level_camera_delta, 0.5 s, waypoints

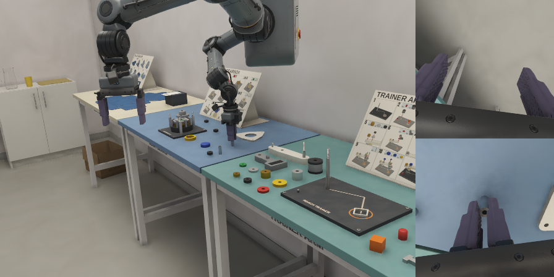R 69 562 1795, 0 100 0, 50 0 87, 13. L -253 279 1123, 0 100 0, -99 0 12, 94. Base. Camera 601, -2 30 95, 100 7 0

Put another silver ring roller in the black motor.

R489467513500498500487 L500500500
